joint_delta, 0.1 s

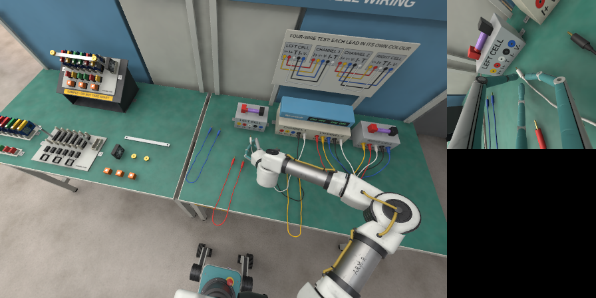R joints 120 36 -115 110 -138 51 83, 743 -45 35, 78 21 -59, -57 -15 -81, 17, tips 0 -15 200, 13 8 199, -13 8 199. Torso joints 190. Base. Camera 231 6 890, 47 10 -88, 20 -98 0

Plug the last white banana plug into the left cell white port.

R481454505461491538544501t500500500i500500500m499501500 B500500500
